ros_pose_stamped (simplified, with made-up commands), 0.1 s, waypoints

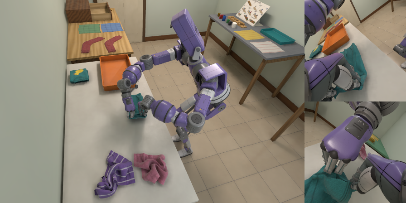R 574 135 78, -1 7 -100, -5 100 7, 0, tips 14 38 124, 21 48 125, 7 49 126, -13 47 122. L 485 139 77, 0 8 -100, -5 100 8, 0, tips 14 -38 125, 22 -49 125, 3 -49 124, -13 -47 122. Base. Camera 714 931 1034, -23 -66 -71, -96 28 5
right_pose: {position: {x: 0.5736, y: 0.1353, z: 0.0781}, orientation: {x: 0.025, y: -0.999, z: -0.035, w: 0.002}}
right_gripper: {position: 0.0000}
right_thumb: {thumb_x: 0.0137, thumb_y: 0.0375, thumb_z: 0.1240}
right_index: {index_x: 0.0210, index_y: 0.0478, index_z: 0.1248}
right_middle: {middle_x: 0.0067, middle_y: 0.0495, middle_z: 0.1261}
right_ring: {ring_x: -0.0129, ring_y: 0.0469, ring_z: 0.1220}
left_pose: {position: {x: 0.4845, y: 0.1389, z: 0.0773}, orientation: {x: 0.027, y: -0.999, z: -0.039, w: 0.000}}
left_gripper: {position: 0.0000}
left_thumb: {thumb_x: 0.0141, thumb_y: -0.0384, thumb_z: 0.1246}
left_index: {index_x: 0.0216, index_y: -0.0487, index_z: 0.1252}
left_middle: {middle_x: 0.0035, middle_y: -0.0493, middle_z: 0.1244}
left_ring: {ring_x: -0.0128, ring_y: -0.0468, ring_z: 0.1219}
base: {forward: 0.0000, left: 0.0000, turn_left: 0.000}

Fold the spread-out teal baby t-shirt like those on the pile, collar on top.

right_pose: {position: {x: 0.5730, y: 0.1334, z: 0.0801}, orientation: {x: 0.026, y: -0.999, z: -0.031, w: 0.002}}
right_thumb: {thumb_x: 0.0191, thumb_y: 0.0698, thumb_z: 0.1080}
right_index: {index_x: 0.0187, index_y: 0.0281, index_z: 0.1150}
right_middle: {middle_x: 0.0052, middle_y: 0.0383, middle_z: 0.1196}
right_ring: {ring_x: -0.0129, ring_y: 0.0472, ring_z: 0.1216}
left_pose: {position: {x: 0.4859, y: 0.1364, z: 0.0793}, orientation: {x: 0.027, y: -0.999, z: -0.036, w: 0.002}}
left_thumb: {thumb_x: 0.0191, thumb_y: -0.0733, thumb_z: 0.1064}
left_index: {index_x: 0.0186, index_y: -0.0287, index_z: 0.1145}
left_middle: {middle_x: 0.0048, middle_y: -0.0406, middle_z: 0.1197}
left_ring: {ring_x: -0.0128, ring_y: -0.0472, ring_z: 0.1215}
base: {forward: -0.0003, left: 0.0000, turn_left: 0.000}
